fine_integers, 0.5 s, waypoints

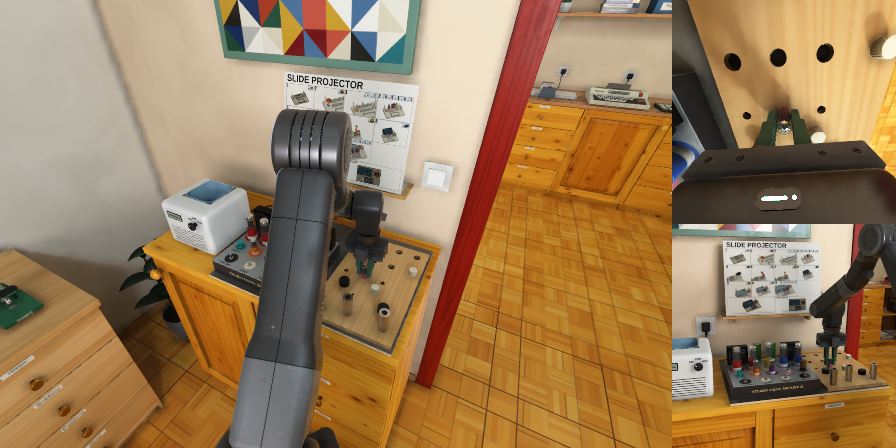R 500 -366 44, 0 0 -100, -76 -65 0, 20. Base. Camera -87 -35 689, 75 -31 -58, -38 -92 0
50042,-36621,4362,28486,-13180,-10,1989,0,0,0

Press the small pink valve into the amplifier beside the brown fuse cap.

51354,-33875,13880,28486,-13180,-10,0,1,3,0
